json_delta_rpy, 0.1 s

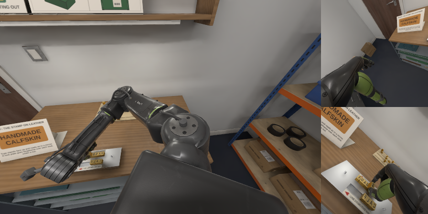R 459 -177 80, 11 -11 -99, 63 -76 15, 6, tips 16 31 124, 16 59 126, 7 44 63, -10 42 56, -22 41 51. L 351 353 384, 0 0 -100, -100 0 0, 96, tips 15 12 123, 21 -106 124, 4 -106 125, -13 -107 122, -28 -104 102. Base. Head -70 42. Camera 51 -77 596, 25 -70 -67, -94 -34 0

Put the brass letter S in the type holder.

{"right": {"position": {"x": -0.8, "y": 7.4, "z": -5.9}, "rotation": {"roll": -0.4, "pitch": -0.2, "yaw": -2.5}, "grip": 0.00}, "left": {"position": {"x": 0.0, "y": 0.9, "z": -0.3}}}
